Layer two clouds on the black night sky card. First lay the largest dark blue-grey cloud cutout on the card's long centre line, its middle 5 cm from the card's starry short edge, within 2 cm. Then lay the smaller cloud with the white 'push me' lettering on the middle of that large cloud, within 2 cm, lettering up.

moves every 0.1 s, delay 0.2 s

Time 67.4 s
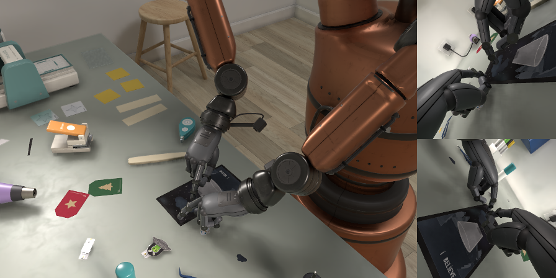C539 R498659410492599486448484416000t528566580i524592602m505534554r492531549e499565493 L501661384475597500597525499000t528434580i525406601m504466554r492469549e590574404

R500503500 Li498507503
R500502500500500499500
R500502500
Ri500498501 Li498508503
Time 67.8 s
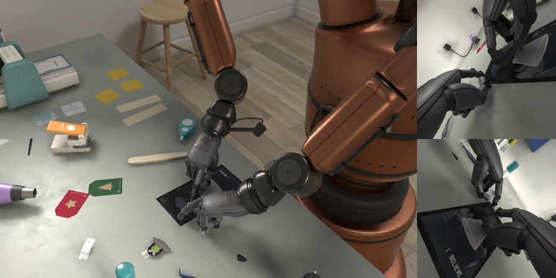C539 R498660410492599486448484416000t528566580i524594601m505534554r492531549e499566493 L501661384474597500597526498000t528434580i525406601m504466554r492469549e590575404

hold
R501503501i500497501
R503504504i500497501
R505503506 Li498509503
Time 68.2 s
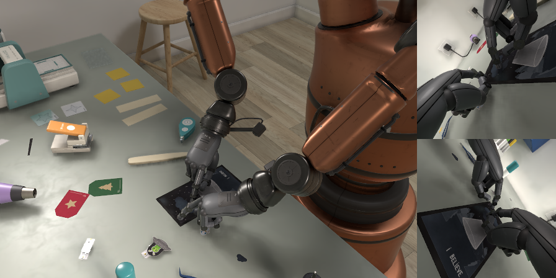C539 R498660410492599486448484416000t528566580i524594601m505534554r492531549e499566493 L501661384474597500597526499000t528434580i524406601m504466554r492469549e591575404

R506503507i500495502
R506502507501501500500i500494502
R506502507i500493502 L502505500
R504503505i500492503 Li499509503
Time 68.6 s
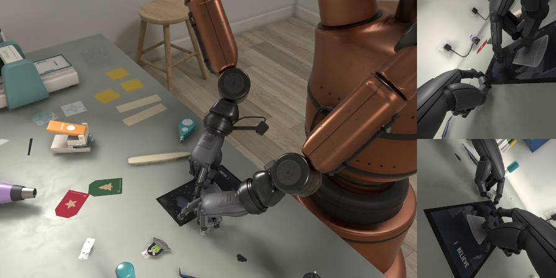C539 R500660412491599486448484416000t528566580i525596600m505534554r492531549e498566495 L501661384474597500597526498000t528434580i524407602m504466554r492469549e591575404

hold
R502502502 Li498510503
Ri499491503 Li498510503
Ri499490503
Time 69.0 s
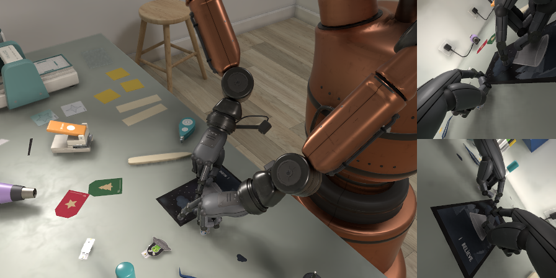C539 R501661413491599486447483417000t528566580i525596600m505534554r492531549e498567495 L501661384474597501597526498000t528434580i524407602m504466554r492469549e591575404

Ri499490503
hold
Ri499491503
Ri499491503
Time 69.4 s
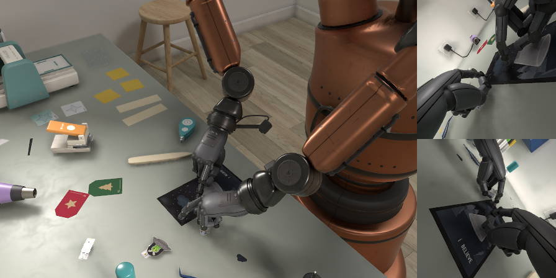C539 R501660413491599486447483417000t528566580i524595601m505534554r492531549e498566495 L501661384474597501597526498000t528434580i525408602m504466554r492469549e591575404

Ri499490504
R500503502501499499500 Li497508502
R498504502
R496505503502497499500i499488504
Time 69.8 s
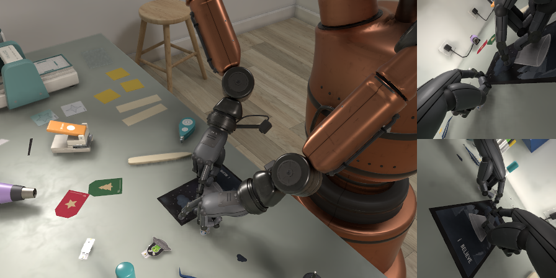C539 R501660413491599486448483416000t528566580i524594601m505534554r492531549e498566495 L501661384474597501597526498000t528434580i525408602m504466554r492469549e591575404

R494504505502495499500 Li496509503
R492504506502494499500i498488504
R491504507502494499500i497488504
R491504508502494499500i497488504 Li497508503
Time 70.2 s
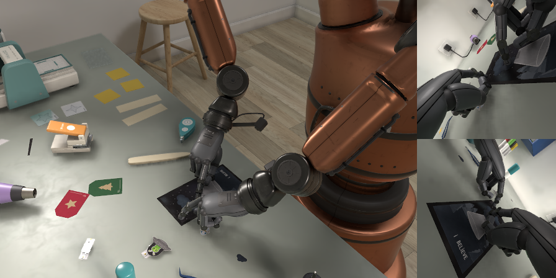C539 R498660414493599485455483412000t528566580i526593602m505534554r492531549e498565497 L501661384474597501597526498000t528434580i524408602m504466554r492469549e591575404

R491504508502494499500i496488503
R491504508502494500500
R491504508502494500500
R491504509502494499500
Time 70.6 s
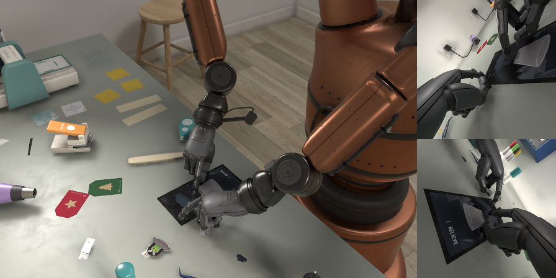C539 R495660417494599484464483408000t528566580i524591602m505534554r492531549e497564501 L501661384474597501597526498000t528434580i524408602m504466554r492469549e591575404

R491504509502494499500
R492504508502494499500
R492504507502494499500
R494504506502495500500i498491503
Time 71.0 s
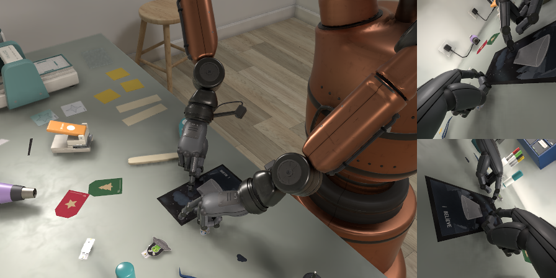C539 R492660420496599484472483406000t528566580i524590602m505534554r492531549e497564506 L501661384474597501597526498000t528434580i524408602m504466554r492469549e591575404

R495503505502497500500i498492502
hold
Ri498494502
R499504501i499494502 Li497508502
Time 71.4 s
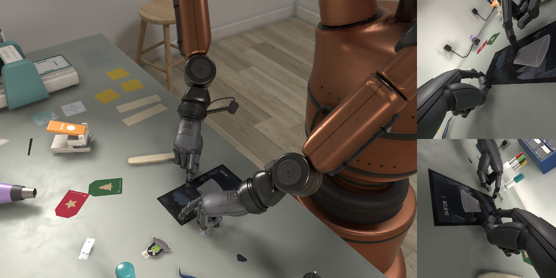C539 R491659421496599484477483404000t528566580i523589603m505534554r492531549e497564508 L501661384474597501597526498000t528434580i524408602m504466554r492469549e591575404

hold
Ri500495502
hold
R499503502
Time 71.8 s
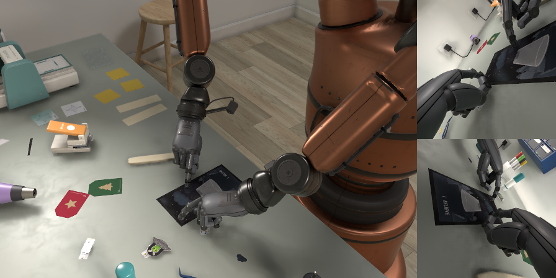C539 R490660421496599484477483404000t528566580i523591603m505534554r492531549e497564507 L501661384474597501597526498000t528434580i523408602m504466554r492469549e591575404

R498503504502501500500
R497503507502503500500i500495501 Li498508503
R495503510501504499500i499495501
R494503511501505499500i499496501
R494503512501505500500 Li498508503
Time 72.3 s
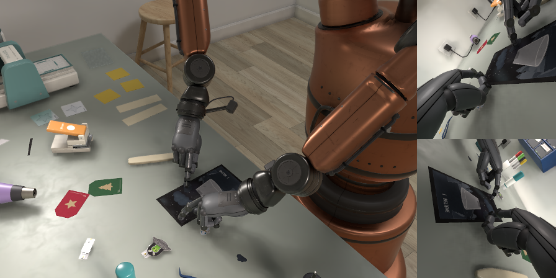C539 R490660423496599484474484405000t528566580i524591602m505534554r492531549e497563509 L501661384474597501597526498000t528434580i524408602m504466554r492469549e591575404

R496503512501504500500
R497502512501504500500 Li499508503
R499502512501505500500
R501502512501505500500
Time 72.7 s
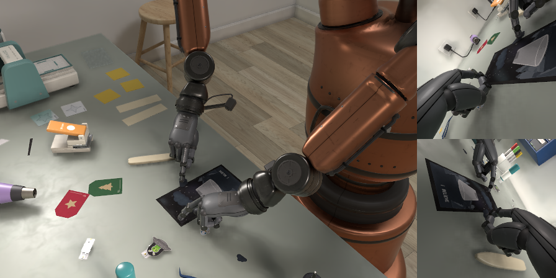C539 R488660428495599484469484407000t528566580i524592602m505534554r492531549e497563513 L501661384474597500597526498000t528434580i523407602m504466554r492469549e591575404

R504502511501504499500
R507503510501504499500
R509503509501504500500 Li500509502
R510502507501504500500
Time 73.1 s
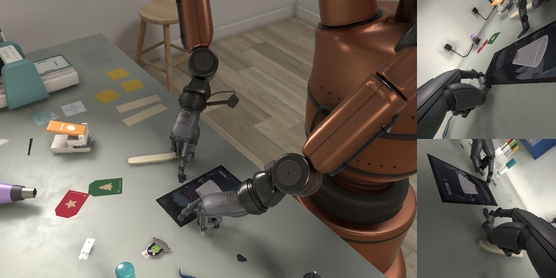C539 R489660432494599485463484409000t528566580i524593602m505534554r492531549e497563516 L501661383474597500597526499000t528434580i523407602m504466554r492469549e591575404

R510502506i500493502 Li500508502
R508503504501502499500 Li500508502
R506503503
hold
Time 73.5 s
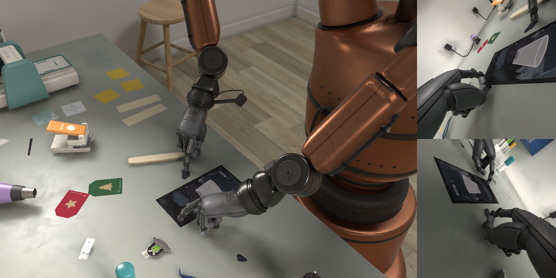C539 R492660435493599485458483411000t528566580i523593601m505534554r492531549e497563518 L501661383474597500597526499000t528434580i524407602m504466554r492469549e591575404

R502502501i501492503 Li499509503
Li499510503
Ri502491503
R501502500 L502505501
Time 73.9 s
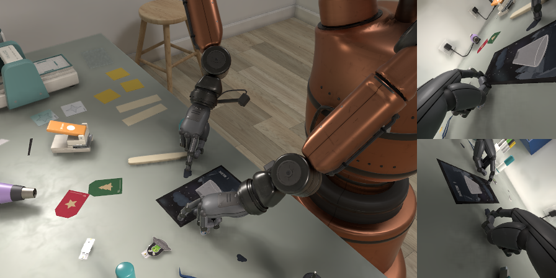C539 R493660435493599485457483411000t528566580i523593602m505534554r492531549e497563518 L501661383474597500597526499000t528434580i524407601m504466554r492469549e591575404

R501501499 L500504499
R501499498 L499504498i499511504
R500498496 L499504497i499509503
R499494495 L498504497i499508503
R498488496501500500500 L498503497
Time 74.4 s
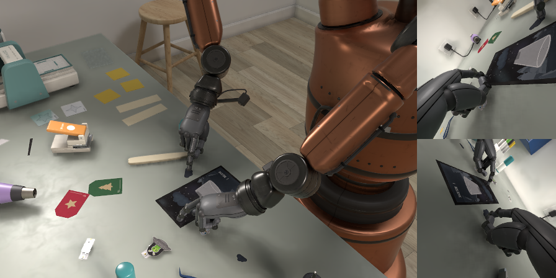C539 R493660434493599485457484411000t528566580i524589603m505534554r492531549e497562517 L500661382474597501597526499000t528434580i525410602m504466554r492469549e589576406

R498481497i500502500 L499502498i499507502
R499476498i499506498 L501502499i499506502
R499481498i499506498 L501501500
R500492499 L501499500i499504501
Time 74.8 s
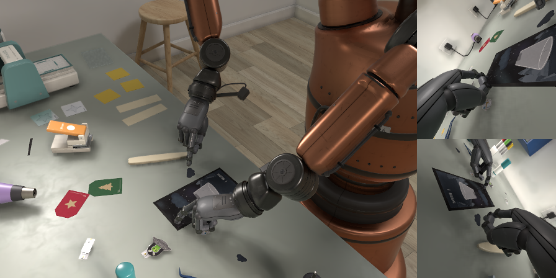C539 R492651433493599486457484411000t528566580i524589603m505534554r492531549e498554515 L499660381475597500597525499000t528434580i524411603m504466554r492469549e588576407

Ri500502499 L501495500i498504501
L502491501i499501500
R500499500 L505483500500498500500i499498500e505477494
Re500500501 L511476499500495501500i501494498e514468485
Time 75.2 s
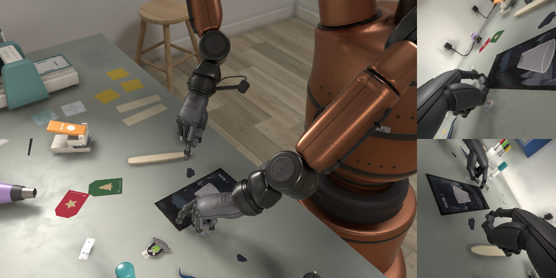C539 R492650433494599486457485411000t528566580i524592602m505534554r492531549e498552515 L499658381476597500597524499000t528434580i523415604m504466554r492469549e588574407

L515476499500494501500i501494498e523472478
L515482499500495500500e528483477
L514486499500496500500e522488482
L514488502e512482493
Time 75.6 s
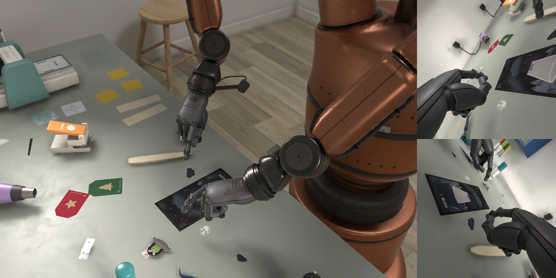C539 R492650432494599486457485411000t528566580i524592602m505534554r492531549e498552515 L504649381475597498597525506000t528434580i524408602m504466554r492469549e597563398

L514489502500498500500
L514487500499496501500
L524483498499494501500e491458520
L537477496500491501500e493450525
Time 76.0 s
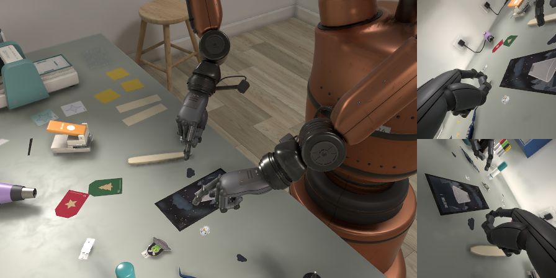C539 R492650433494599486457485411000t528566580i524592602m505534554r492531549e498552515 L510644381474597497596526511000t528434580i524408602m504466554r492469549e598552399

L545473495500488501500e496450528
L548474495499488501500e498456529
L550478495499489501500e499465528
L551480495500489501500e499471527
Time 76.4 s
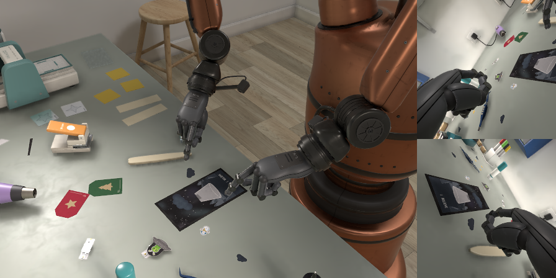C539 R492650433494599486457485411000t528566580i524592602m505534554r492531549e498552515 L528633379473596492593528525000t528434580i524408602m504466554r492469549e596532411

L550483496500489501500e498478525
L551484496500488501500e497483524
L552486495500488501500e495488521
L552489495500489501500e493494518
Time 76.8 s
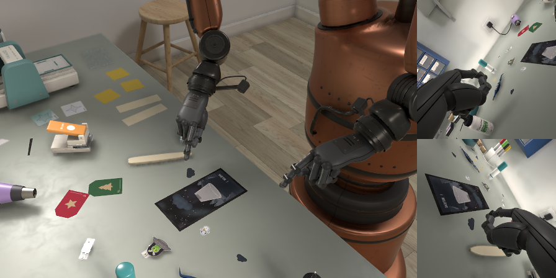C539 R492650433494599486457485411000t528566580i524592602m505534554r492531549e498552515 L554624376473595486585531542000t528434580i524408602m504466554r492469549e596521422

L546492496499490501500e496497510
L537495497499492501500e503497500
L523497498e505497497
L509499499500499500500e502499498
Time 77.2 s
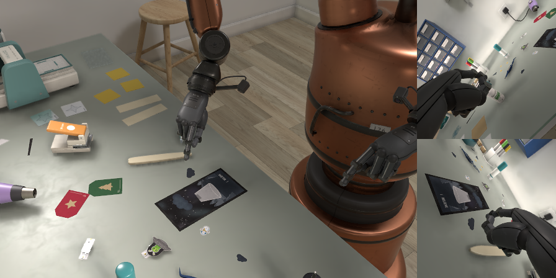C539 R492650433494599486457485411000t528566580i524592602m505534554r492531549e498552515 L571621375473594482579533553000t528434580i524408602m504466554r492469549e595518426

hold
hold
R502501499500502500500
R505502498500504500500
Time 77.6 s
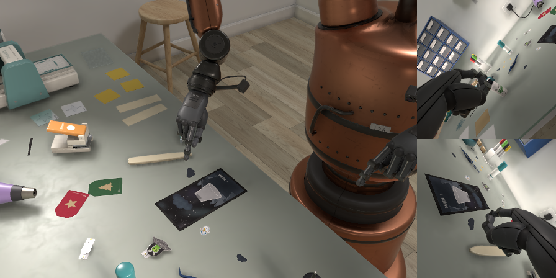C539 R492650433494599486457485411000t528566580i524592602m505534554r492531549e498552515 L573621374473594481578533553000t528434580i524408602m504466554r492469549e596518426

R507507497500507500500
R508512497500509500500
R507514497500511501500
R504515498500510501500
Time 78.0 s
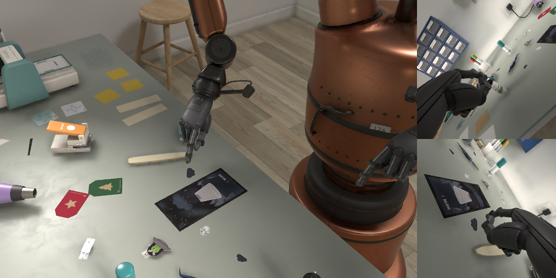C539 R495653431492599487449485415000t528566580i524592602m505534554r492531549e497556512 L573621374473594481578533553000t528434580i524408602m504466554r492469549e596518426

R502514499500506500500e498518497
R501512500500503500500
R501509500
R500506500
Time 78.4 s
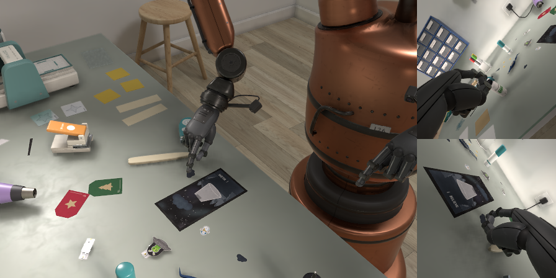C539 R496659431491599488440485421000t528566580i524592602m505534554r492531549e497563509 L573621374473594481578533553000t528434580i524408602m504466554r492469549e596518426

R500504500
Ri500499501
hold
hold
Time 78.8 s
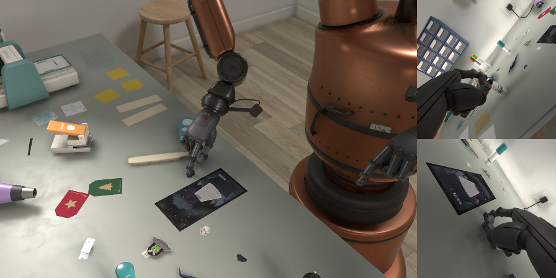C539 R496660431490599487440483422000t528566580i524594601m505534554r492531549e496565509 L573621375473594481578533553000t528434580i524408602m504466554r492469549e596518426

R501502501i500498501
R503503503
R506503505501501499500i500497501
R510502508
R513502511501502499500
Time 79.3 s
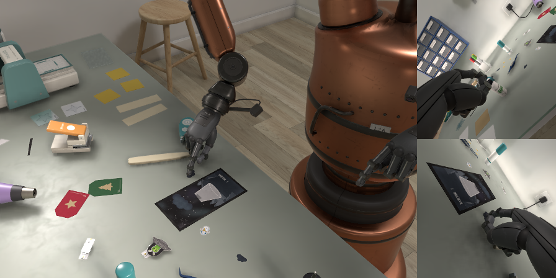C539 R497661431490599487440483422000t528566580i524595601m505534554r492531549e496565510 L573621374473594481578533553000t528434580i524408602m504466554r492469549e596518426

R515502513i501494503
R517502513501502499500i500493503
R518502513i500492503
R518502512501501499500i500492503
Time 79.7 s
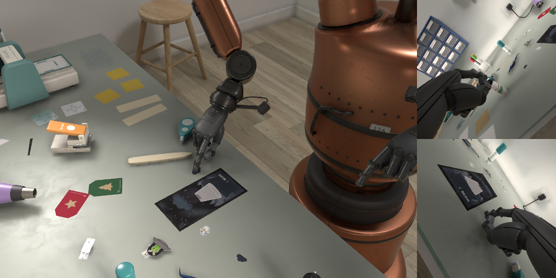C539 R502661436490599487438483423000t528566580i525597600m505534554r492531549e496566512 L573621374473594481578533553000t528434580i524408602m504466554r492469549e596518426

R518502511
R519502511501501499500i500491503
R519503511
R519503510i500490503
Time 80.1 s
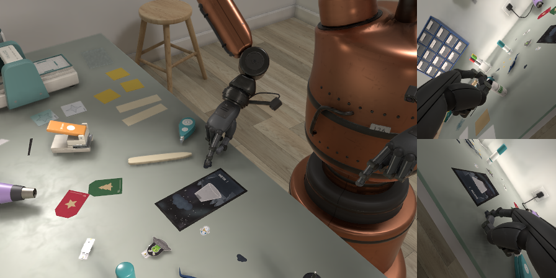C539 R510661441489599487436483425000t528566580i524596601m505534554r492531549e496568513 L573621374473594481578533553000t528434580i524408602m504466554r492469549e596518426

R518502510502500499500i500489504
R516502509i500488504
R512503506i500488504
R508503504501500499500i500487504
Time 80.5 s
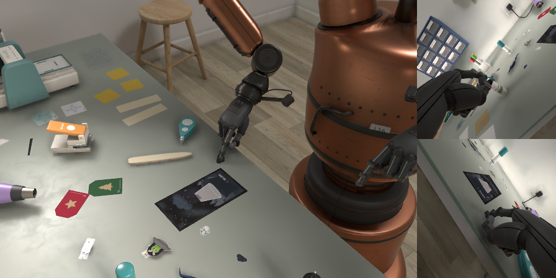C539 R516661444489599487435483426000t528566580i524595601m505534554r492531549e496570513 L573621374473594481578533553000t528434580i524408602m504466554r492469549e596518426

hold
Ri499487504
hold
Ri499487504
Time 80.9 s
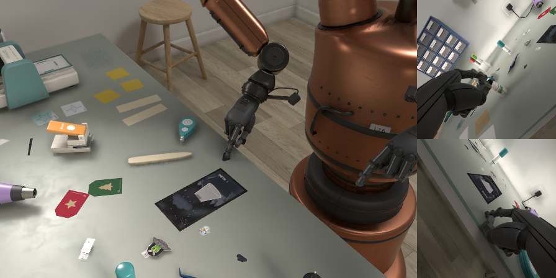C539 R518661445489599487435483426000t528566580i524594601m505534554r492531549e496571513 L573621374473594481578533553000t528434580i524408602m504466554r492469549e596518426

R502503502i499486504
R503503503
R505503504
R506502505
R505502505i500486503
R504502504i500487503
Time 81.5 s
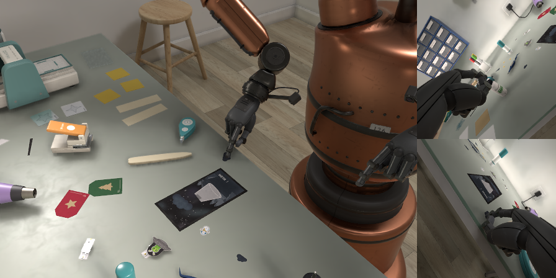C539 R519661445489598487435483426000t528566580i524593602m505534554r492531549e496572513 L573621374473594481578533553000t528434580i524408602m504466554r492469549e596518426

R504502504
R504501503
R503501502i499490503
R502501502i499491502
